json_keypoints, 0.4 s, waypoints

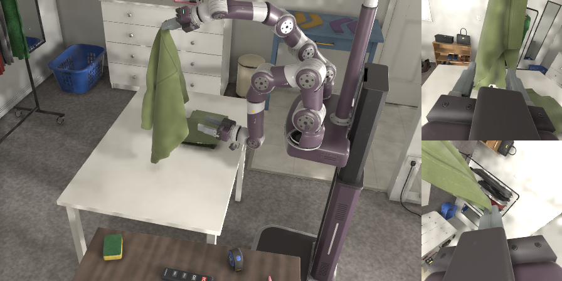R 649 109 666, 90 3 -43, 30 69 66, 3. L 471 151 296, 99 -10 4, -10 -100 0, 60. Base. Camera 26 1530 1264, 23 -77 -59, -95 -31 3
{"right": {"points": [540.4, 106.0, 717.9, 645.1, 101.2, 658.4, 652.0, 117.1, 673.7]}, "left": {"points": [351.3, 162.8, 291.5, 466.8, 111.2, 296.2, 474.5, 191.3, 296.2]}, "base": [0.0, 0.0, 0.000]}

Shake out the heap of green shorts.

{"right": {"points": [542.9, 108.6, 717.9, 647.4, 103.6, 658.2, 654.6, 115.1, 673.2]}, "left": {"points": [351.1, 162.6, 291.6, 466.6, 111.0, 296.3, 474.3, 191.1, 296.3]}}
